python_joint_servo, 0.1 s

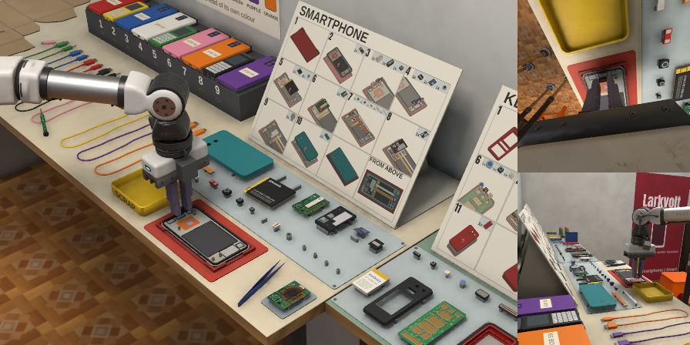R joints -52 91 98 112 92 82 46, 698 -28 36, 0 0 -100, 96 -27 0, 14. Torso joints 627. Camera -232 -897 949, 67 49 -56, 57 -82 -5
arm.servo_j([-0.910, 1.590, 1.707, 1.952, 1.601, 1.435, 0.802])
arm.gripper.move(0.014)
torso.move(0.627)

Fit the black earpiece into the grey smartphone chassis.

arm.servo_j([-0.909, 1.586, 1.714, 1.951, 1.608, 1.432, 0.802])
arm.gripper.move(0.000)
